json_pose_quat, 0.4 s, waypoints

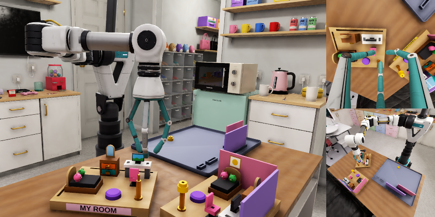R 675 -381 126, 1 -1 -100, 99 14 1, 38, tips 0 -25 199, 22 13 199, -22 12 199. Base. Camera 1124 -841 374, -64 74 -20, 75 66 3
{"arm": {"position": [0.675, -0.381, 0.126], "rotation": [0.005, 0.657, 0.754, 0.001], "gripper": 0.038, "thumb": [0.000, -0.025, 0.199], "index": [0.022, 0.013, 0.199], "middle": [-0.022, 0.012, 0.199]}, "base": [0.000, 0.000, 0.000]}

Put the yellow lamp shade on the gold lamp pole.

{"arm": {"position": [0.586, -0.235, 0.127], "rotation": [-0.001, 0.641, 0.768, 0.001], "thumb": [0.000, -0.026, 0.199], "index": [0.022, 0.012, 0.199]}}
